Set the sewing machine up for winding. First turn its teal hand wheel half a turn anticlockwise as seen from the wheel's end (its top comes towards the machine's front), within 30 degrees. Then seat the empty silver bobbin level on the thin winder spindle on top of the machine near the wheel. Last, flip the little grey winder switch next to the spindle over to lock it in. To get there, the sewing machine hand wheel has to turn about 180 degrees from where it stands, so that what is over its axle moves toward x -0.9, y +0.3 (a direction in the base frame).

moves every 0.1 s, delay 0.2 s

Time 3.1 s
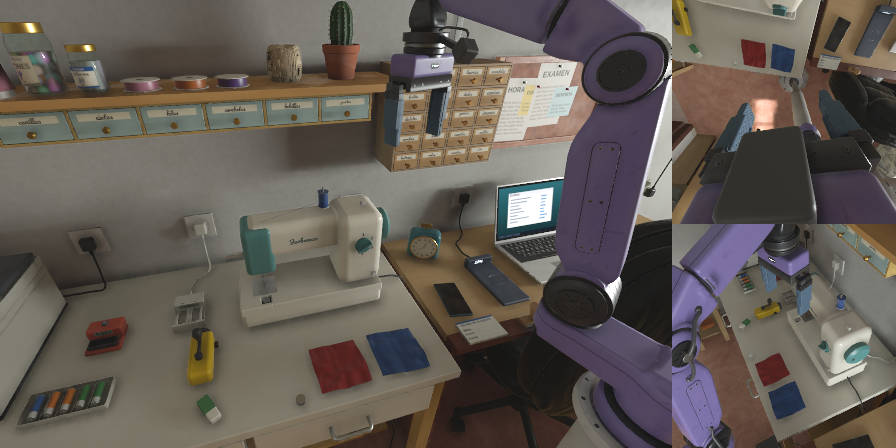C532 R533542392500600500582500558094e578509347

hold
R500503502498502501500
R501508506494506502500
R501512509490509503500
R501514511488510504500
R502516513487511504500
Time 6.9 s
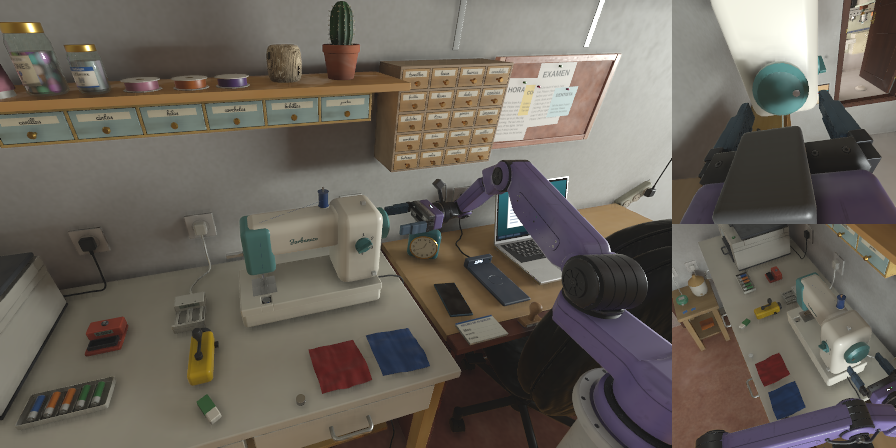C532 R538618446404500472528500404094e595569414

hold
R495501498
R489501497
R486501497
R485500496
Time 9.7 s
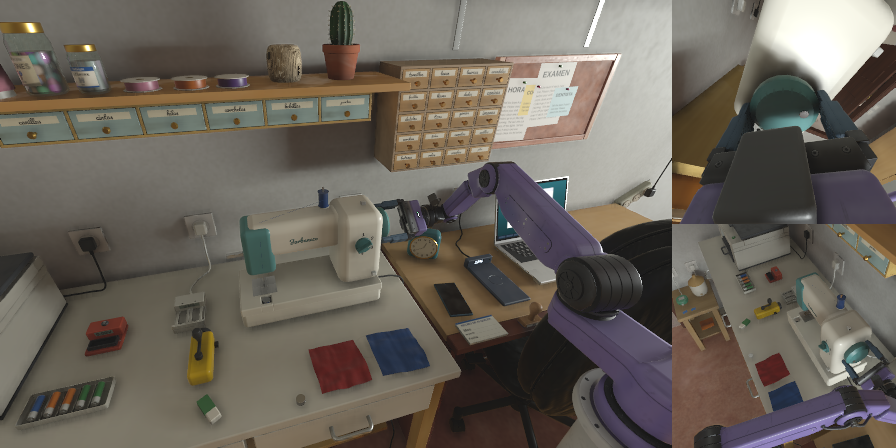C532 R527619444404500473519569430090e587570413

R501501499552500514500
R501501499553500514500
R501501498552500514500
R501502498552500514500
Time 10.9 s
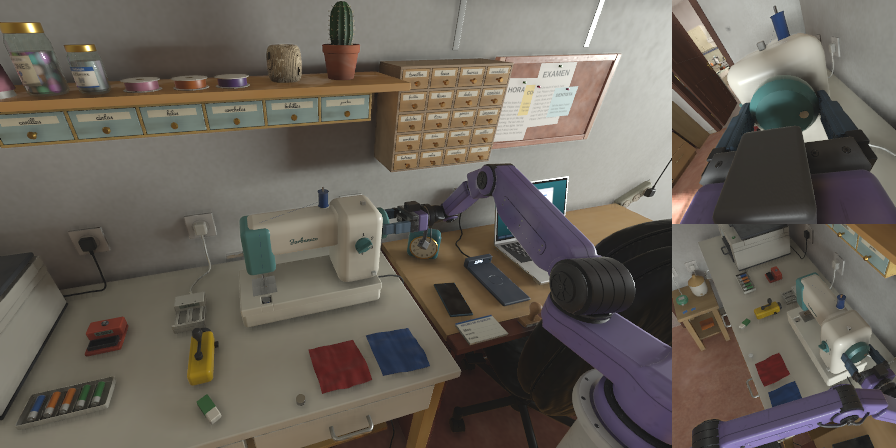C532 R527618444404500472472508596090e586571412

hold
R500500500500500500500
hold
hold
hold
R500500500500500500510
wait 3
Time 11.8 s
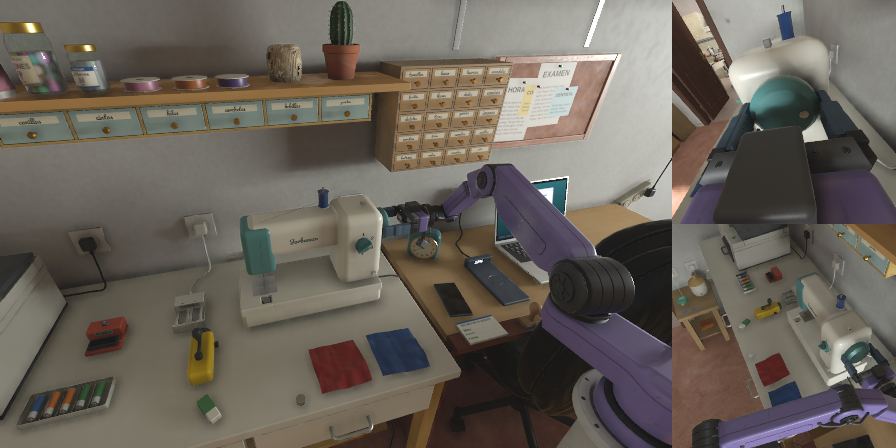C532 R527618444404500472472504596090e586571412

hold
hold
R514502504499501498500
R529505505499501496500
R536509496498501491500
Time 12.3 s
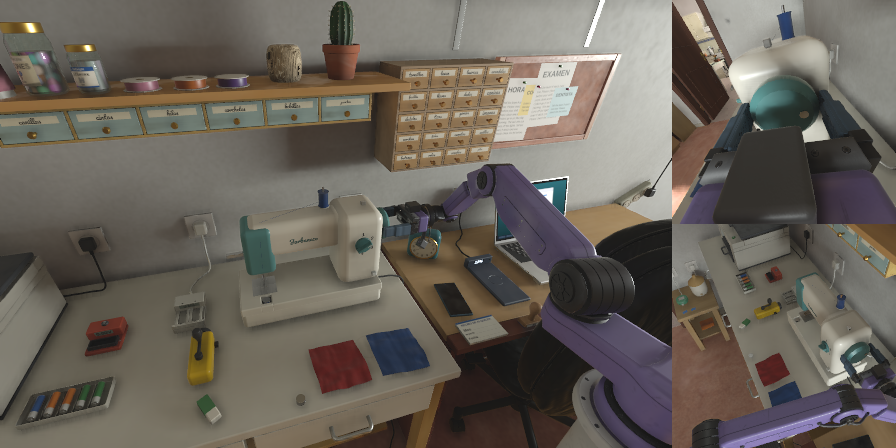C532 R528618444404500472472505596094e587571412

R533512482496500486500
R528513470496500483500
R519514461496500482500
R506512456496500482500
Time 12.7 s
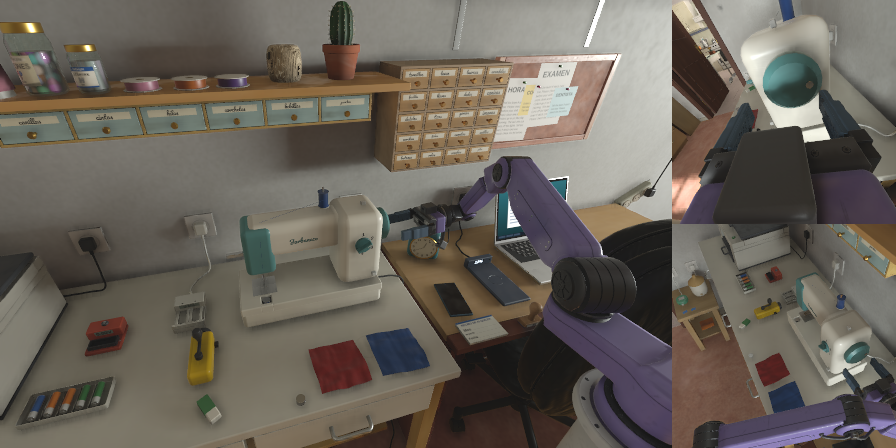C532 R541622442404511473475512596094e595565412

R495510454497500481500
R485509456498500481500
R478508458497500481500
R474508460497500481500
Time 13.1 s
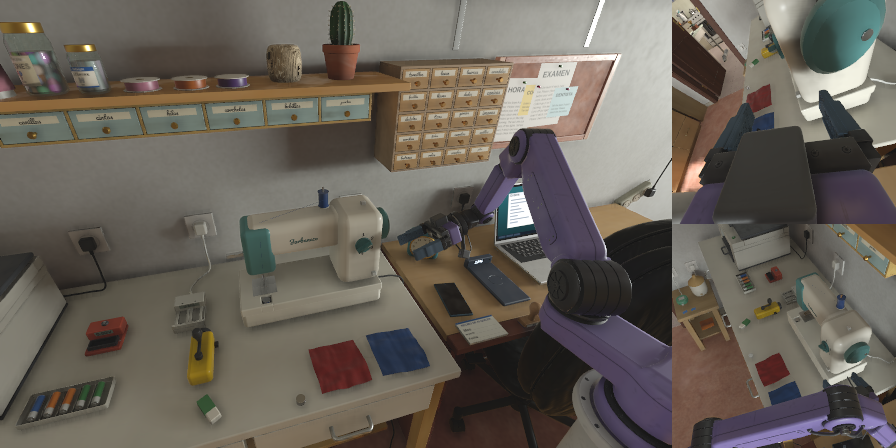C532 R545627423411536473481523595094e594548404

R472508462498499481500
R469508464499499481500
R468509465499500481500
R468510465500500481500
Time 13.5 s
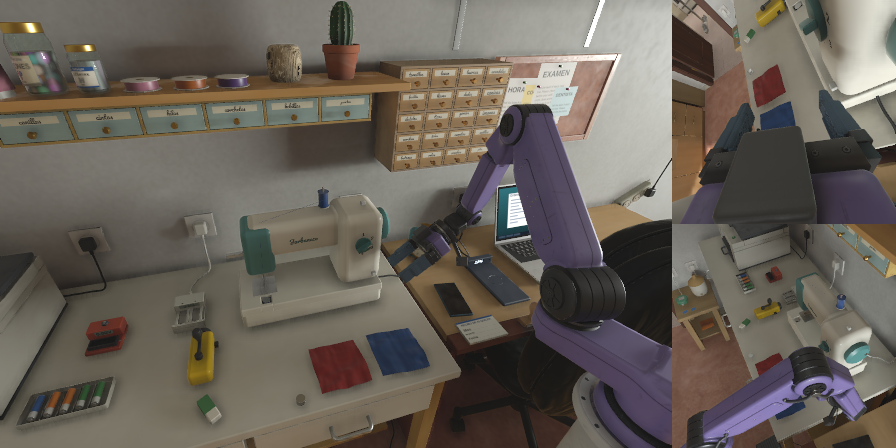C532 R534631405424559472489531594094e580536393

R466511466501499481500
R465512466501500481500
R464514465502500481500
R465515466503500482500
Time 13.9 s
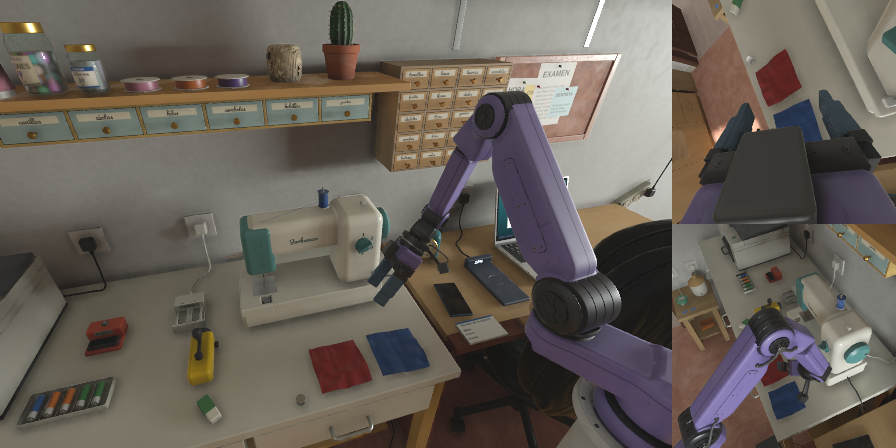C532 R520635390445579472498533594094e562529380

R465517467503501483500
R465519467505502484500
R466520467506502485500
R467521467507503486500
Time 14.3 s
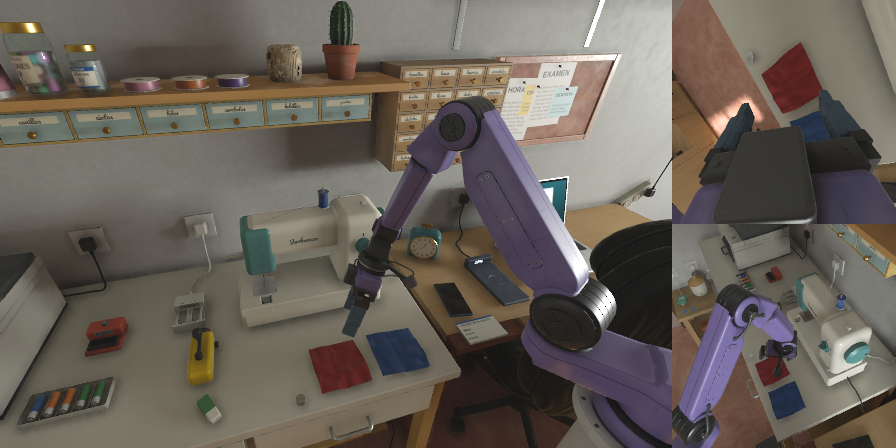C532 R504642375469592475507528596094e542530366

R469523468508504488500
R471525470508505490500
R474526472509506491500
R480524477509505493500
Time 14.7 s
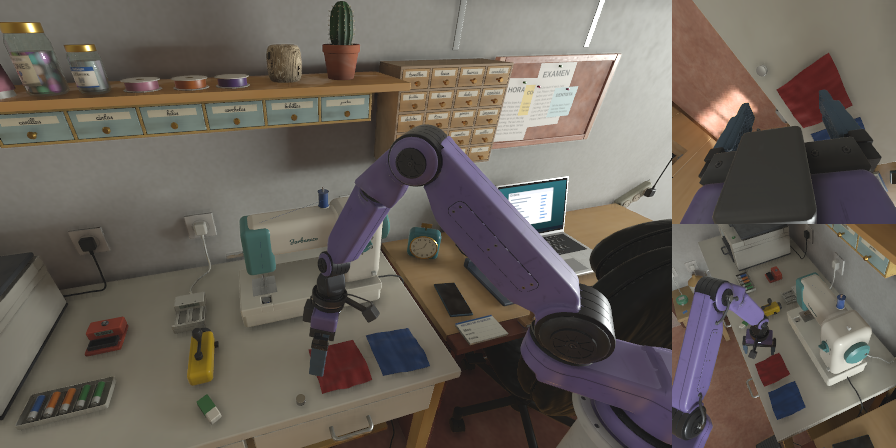C532 R489652360489598486515515598094e524537351

R487520484507505496500
R494511492
R498503498501501500500
R500500501
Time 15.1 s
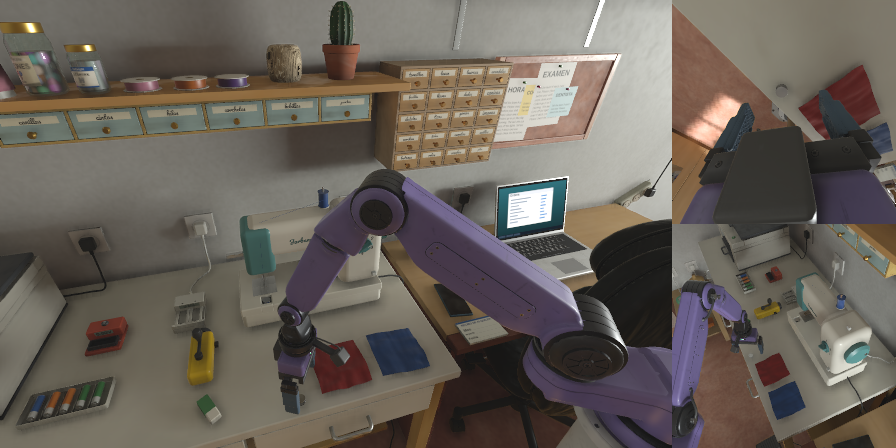C532 R480662350500600499523501597094e512547339

hold
R501501500500500500460
R500507500500500500460
R500513500500500500460
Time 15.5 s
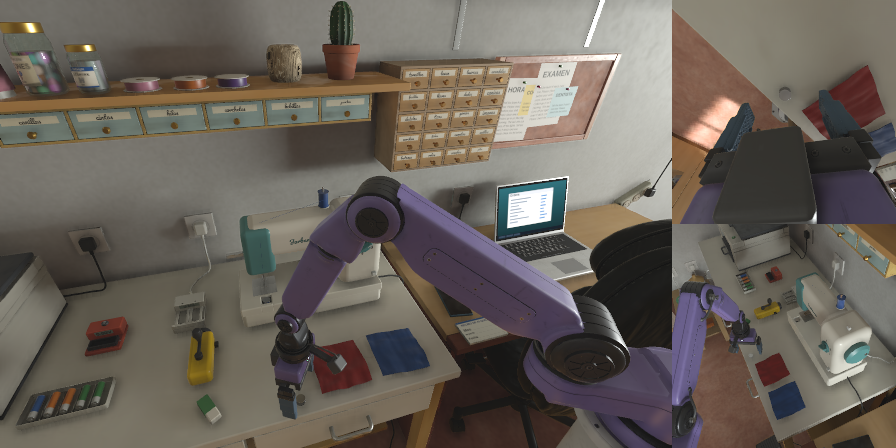C532 R479663349500600500524500597094e512548338

R500517501
R500518501
R500515501500500500479
R500511500
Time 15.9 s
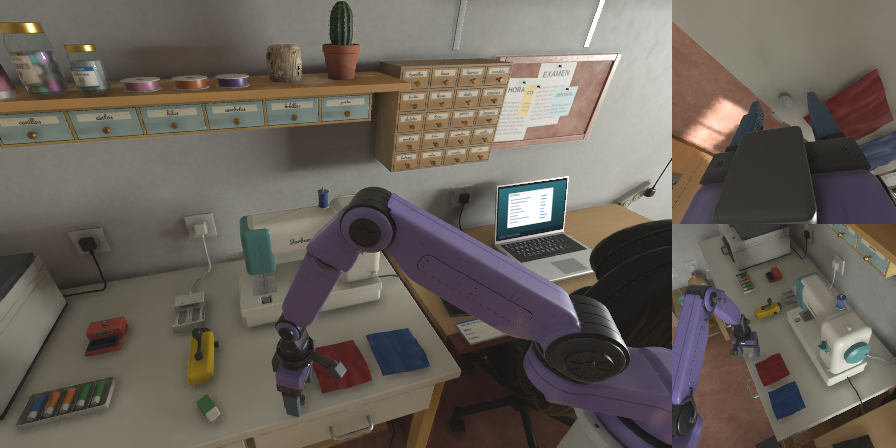C532 R479669349500600500524500597054e510552339

hold
R500501500
hold
hold
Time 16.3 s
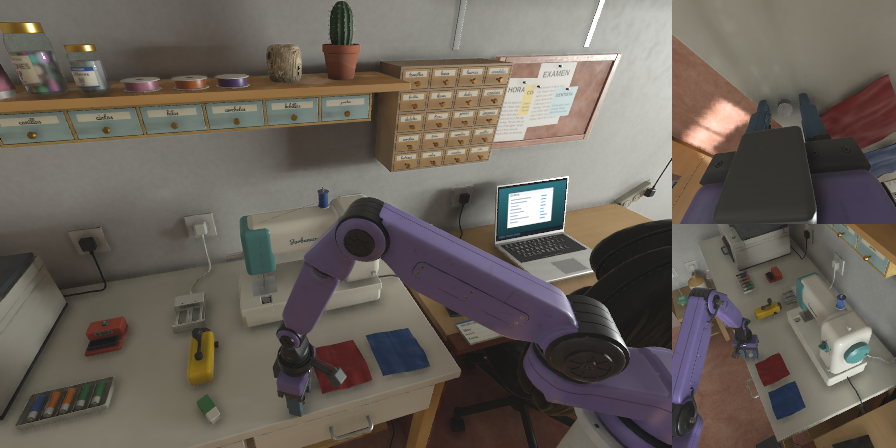C532 R479673349500600500524500597043e508556339

R500500500500500500470
hold
hold
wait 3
R500500500500500500493
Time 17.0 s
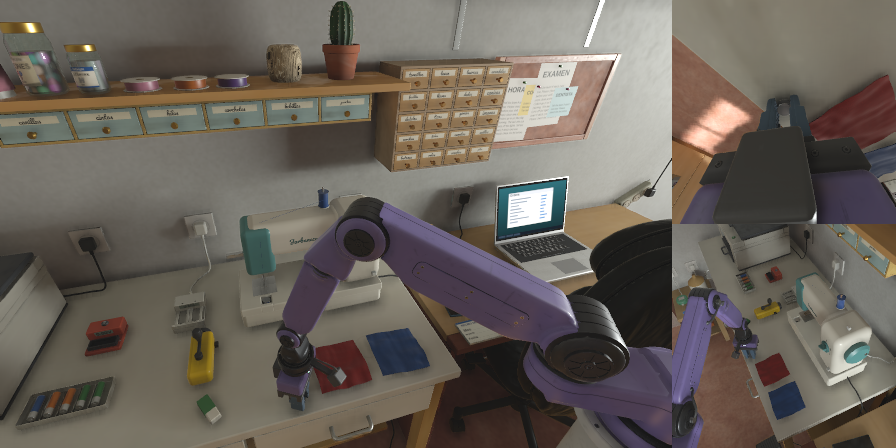C532 R479673349500600500524500597019e508556339

hold
R500500500500500500504
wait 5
R501485501499502499500
R502469504499504499500
R504460515499506498500
R507457525498509497500
R510458532498511497500
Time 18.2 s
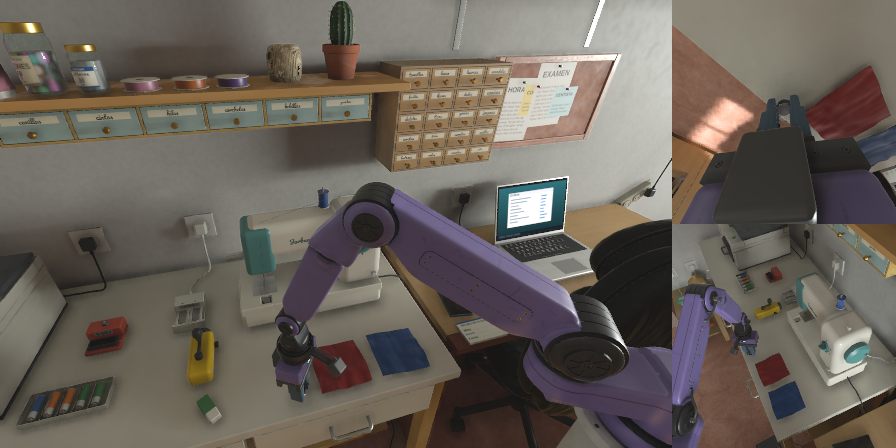C532 R480664351501600499528500596019e511550339

R511460536499511497500
R512461537499511497500
R513462538500512497500
R513463538500512497500
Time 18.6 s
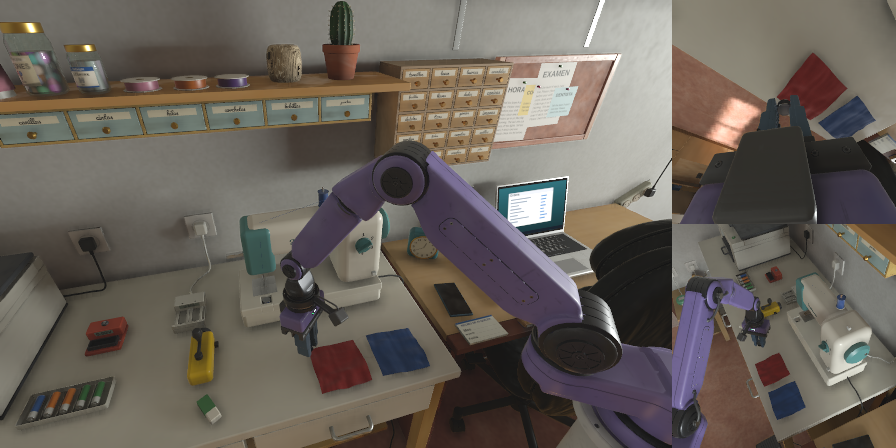C532 R484645366505600496543501590019e520539346

R513462537500513498500
R513461535500513498500
R514460535501513498500
R515460535501514499500
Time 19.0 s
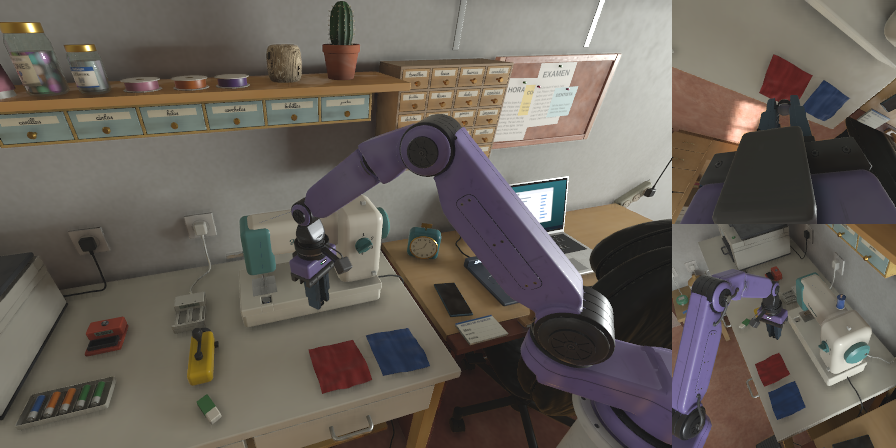C532 R490628382507600495560500580019e530532353

R514459534501514500500
R515460534502515500500
R515462535502515500500
R515466539502515501500
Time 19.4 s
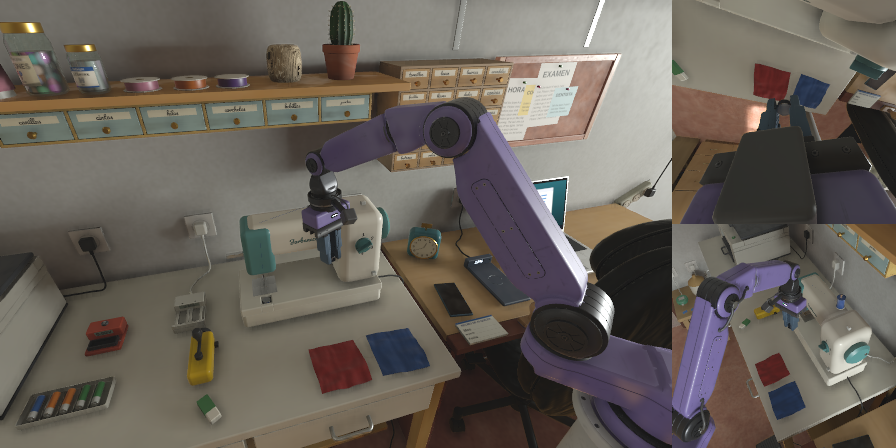C532 R497610397507600495576498565019e538528358

R516472544503516502500
R516480547503516502500
R514488548503516503500
R509497541503513503500
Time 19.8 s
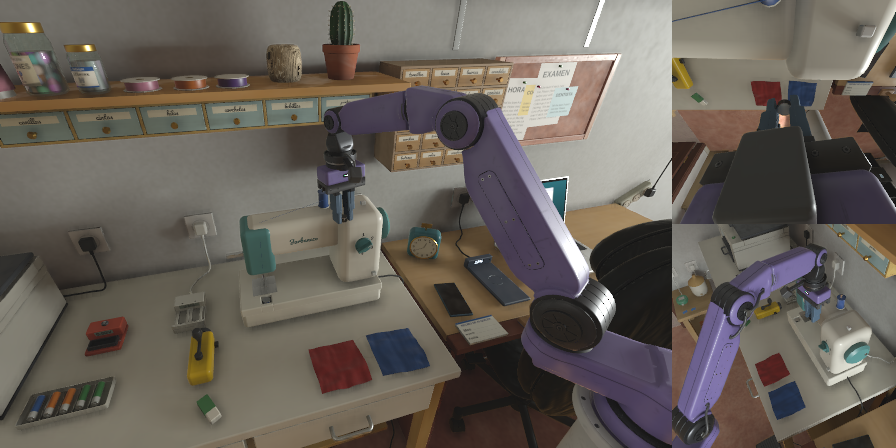C532 R504596416504600497589497545019e544528365

R505502530502510502500
R502502516501505502500
hold
hold
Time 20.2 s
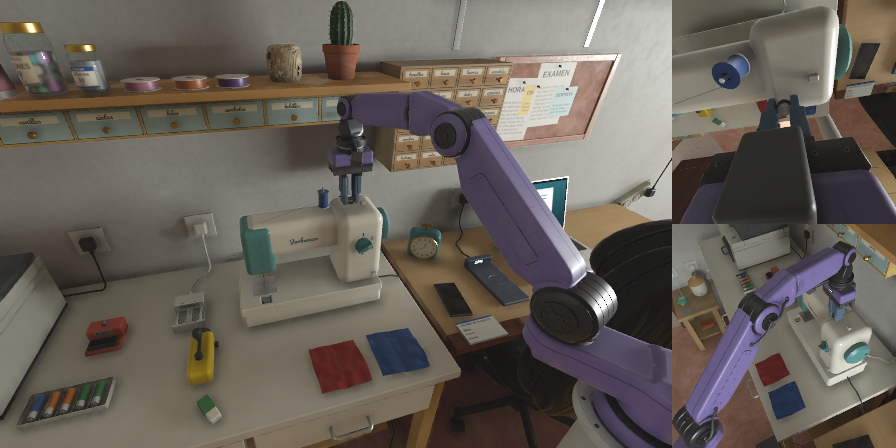C532 R508594432500600500596500528019e547535377

hold
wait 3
R499500499
hold
hold
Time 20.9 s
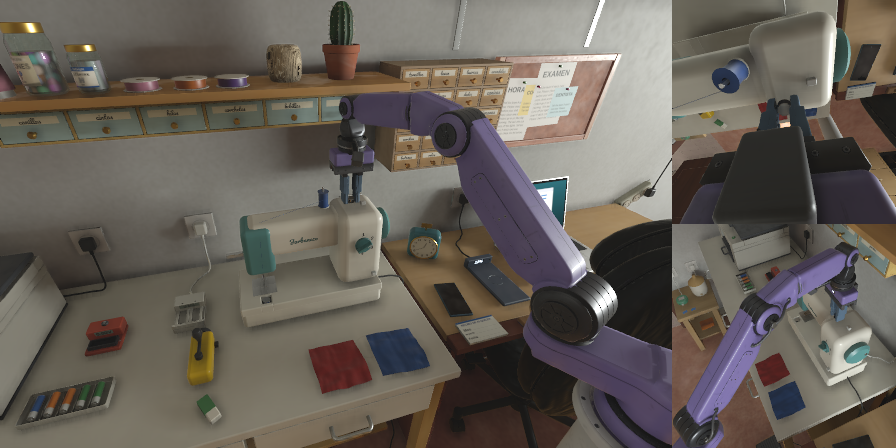C532 R508594432500600500596500528019e547535377

hold
R500506501
R500512501
R500513500
R500510499
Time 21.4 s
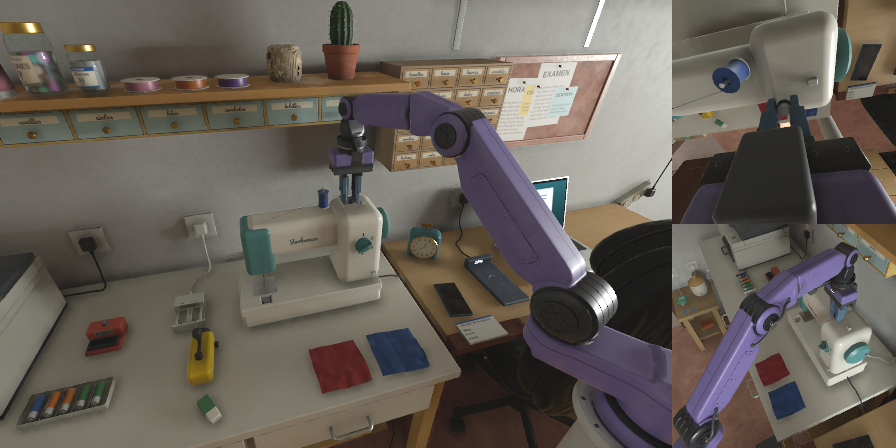C532 R507595432500600500596500528019e547535377

R500507500
R500505500
R500503501
hold
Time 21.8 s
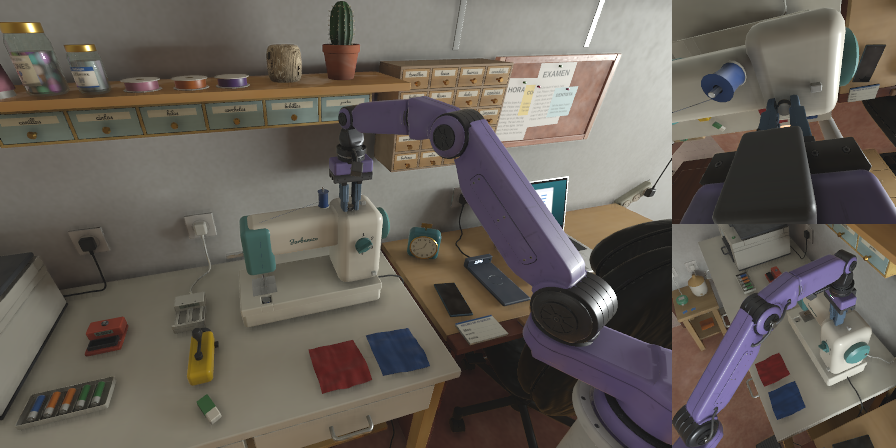C532 R507600432500600500596500528019e546536377

R500501500
hold
hold
R500501500500500500513
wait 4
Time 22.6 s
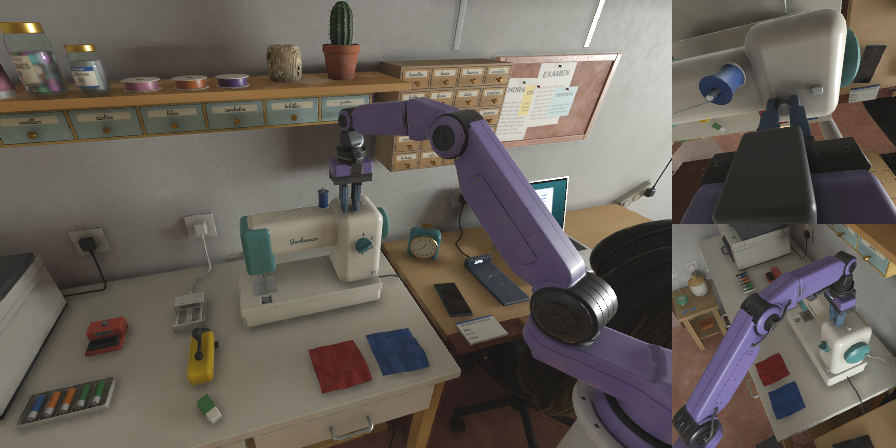C532 R507601432500600500596500528019e546536377

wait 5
R501500500
hold
hold
hold
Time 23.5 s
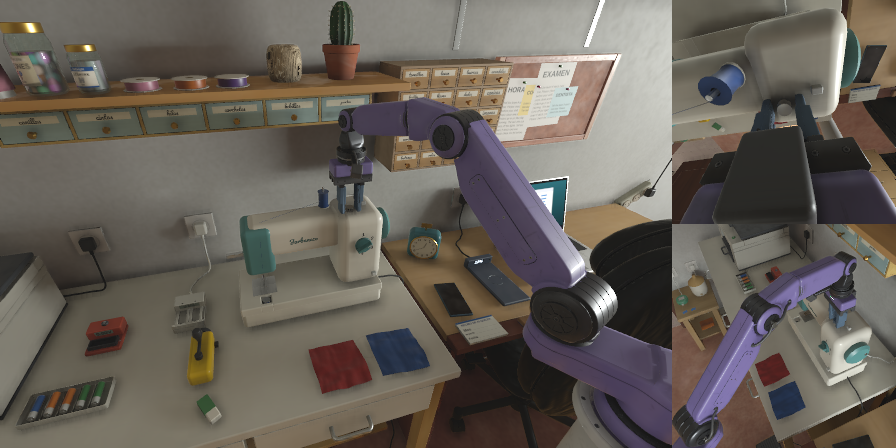C532 R508601432500600500596500528032e546536377

R501490501502500500500
R503482501504500501500
R511486501504500501500
R521494502504500501500
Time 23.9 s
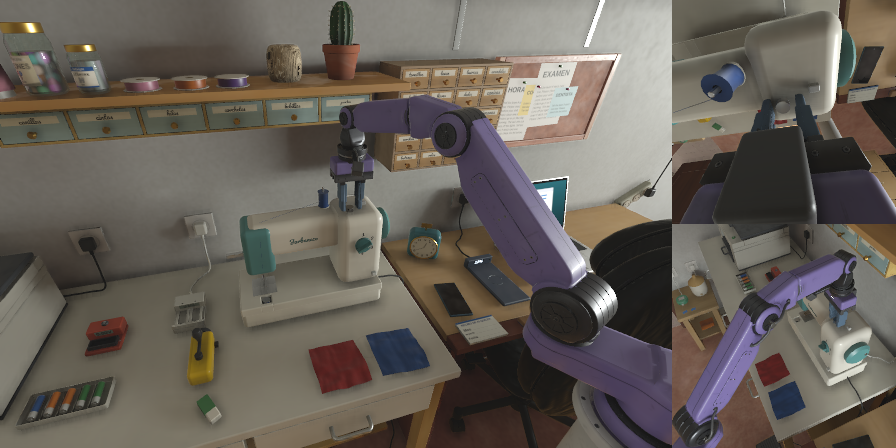C532 R508598432499600502596500528032e547535377

R524498502505500501500e513484486
R521500501504500501500
R511501500
R504500500
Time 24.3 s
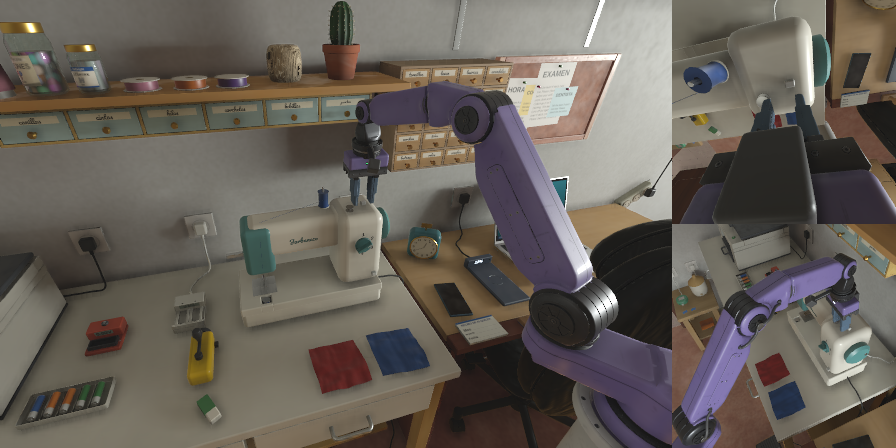C532 R516595433497600509596500528032e552528372

hold
hold
R500504500500500500468
R501507500
R501509500
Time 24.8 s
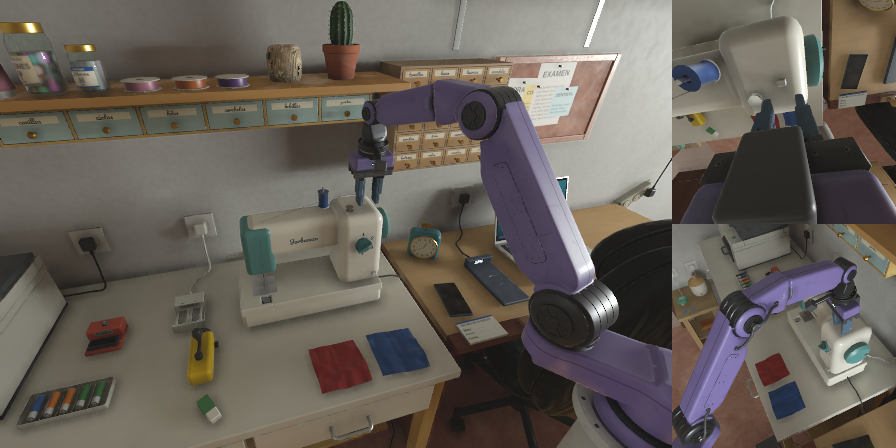C532 R518595433497600510596500528032e554526370

R500509501
R499506502
R499504504
R498502506
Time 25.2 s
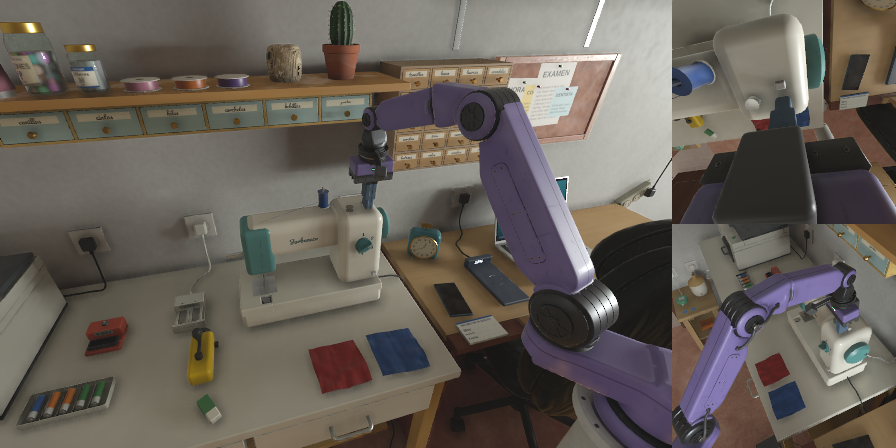C532 R519599433497600510596500528000e553527371

R498500507
R498500507
R498499508
R498499509
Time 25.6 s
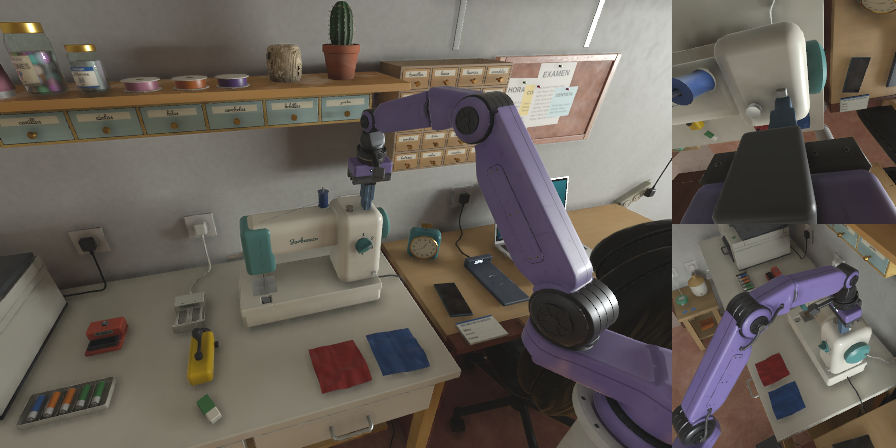C532 R518600435497600509596500528000e553529373

R498500506501500500500
hold
hold
R501498497
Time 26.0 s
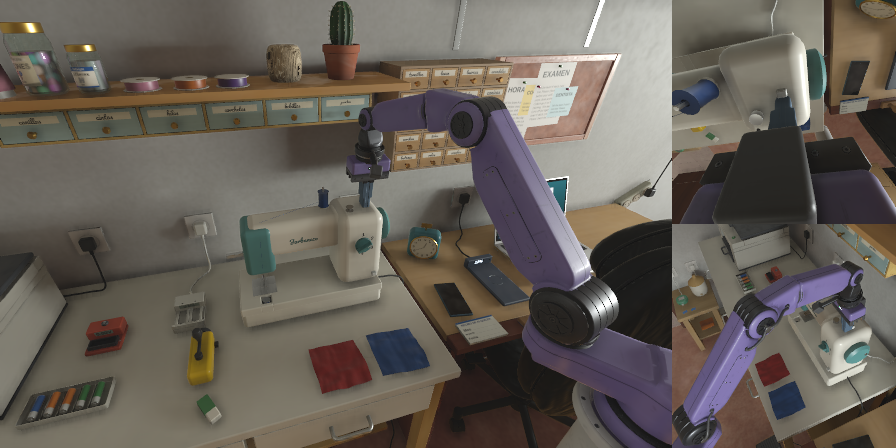C532 R517600438497600510596500528000e552531375

R502495494
R502490491
R503486491
R502490494
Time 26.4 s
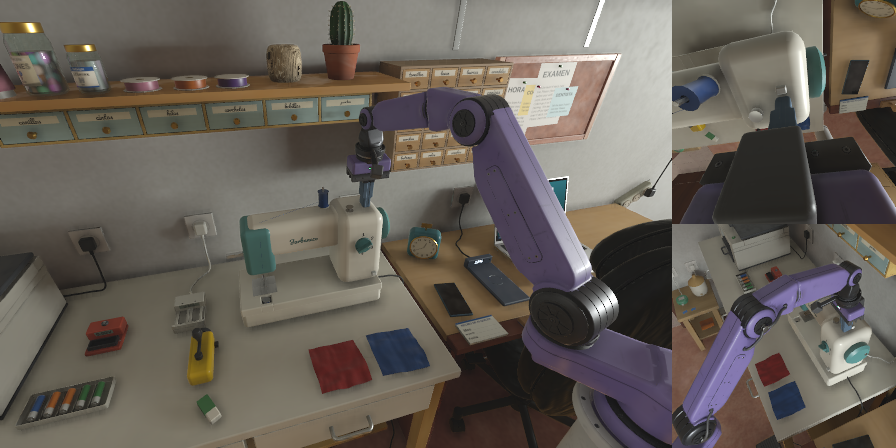C532 R518599437497599510596500528000e553529374

hold
R500500499
hold
R500498499500500500540
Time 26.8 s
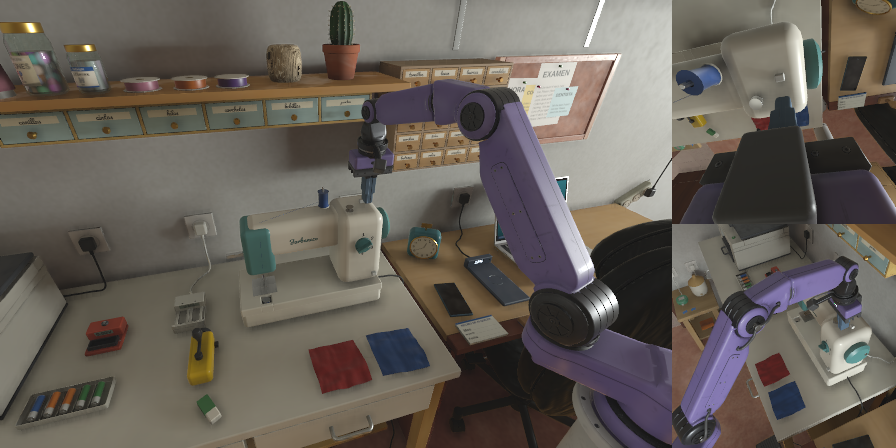C532 R518595434497599510596500528000e554527371

R501492495500500500540
R503486489500500500540
R504482486500500500540
R504481486500500500540
R504483488500500500540
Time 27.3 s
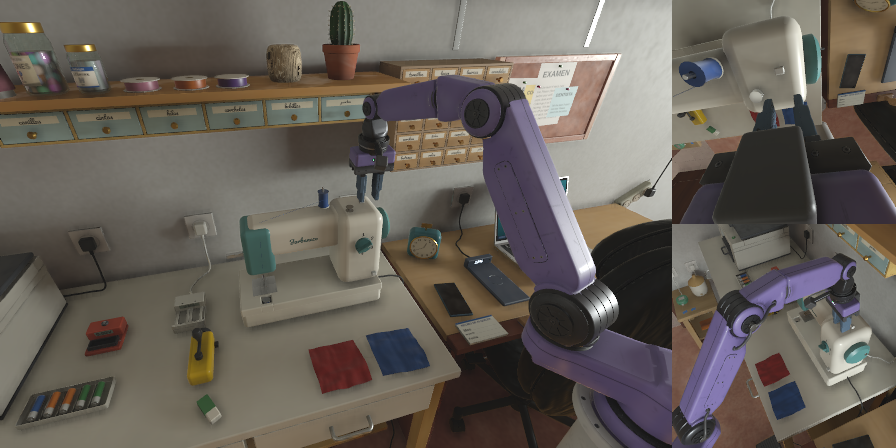C532 R519592431497599510596500528040e555524368

R503487490500500500514
R501493494
R500498498
hold
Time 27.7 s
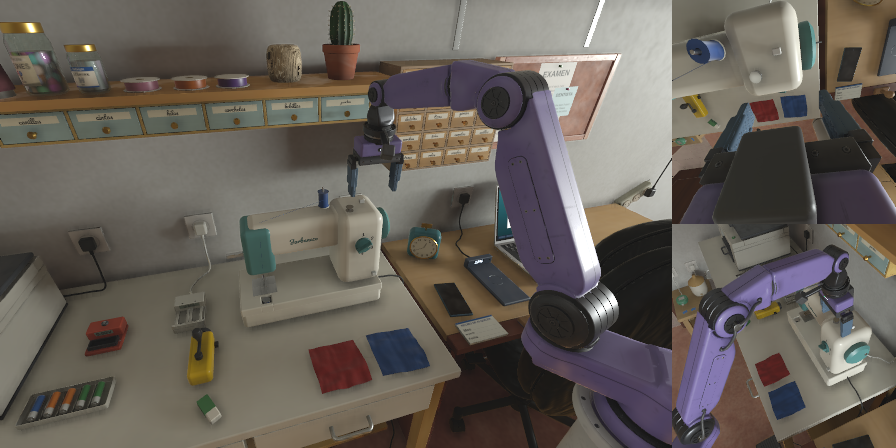C532 R521584426497599510596500528094e557520363

hold
hold
hold
hold
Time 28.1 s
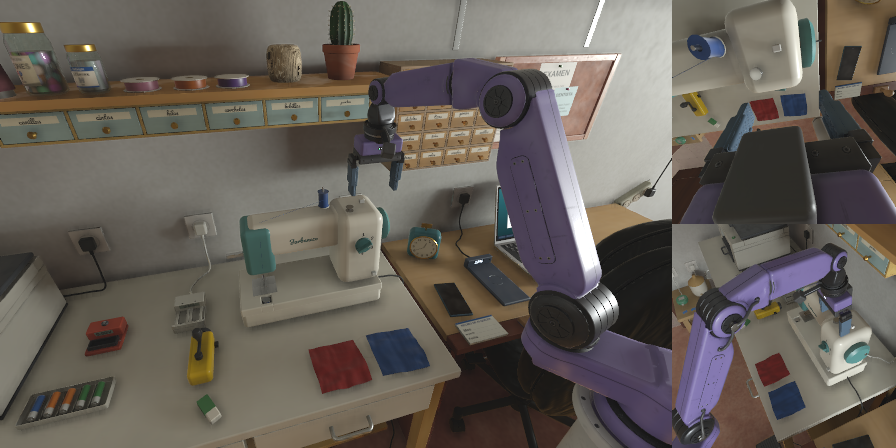C532 R521584426497599510596500528094e557520362

hold
hold
hold
hold
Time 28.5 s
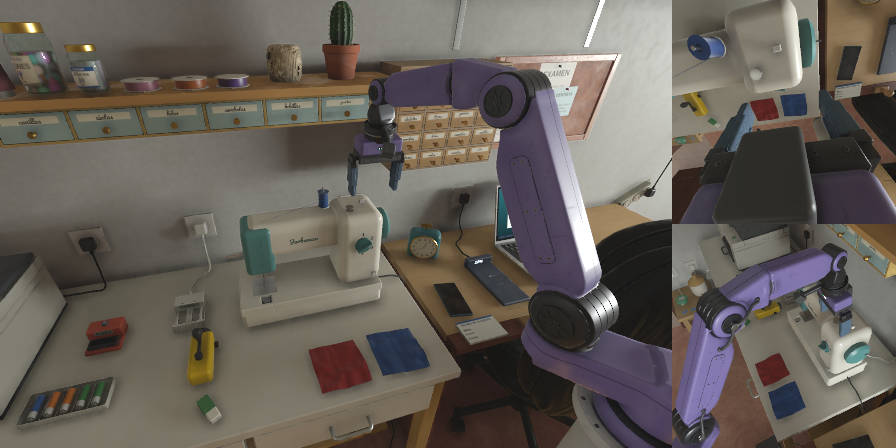C532 R521584426497599510596500528094e557520362

done
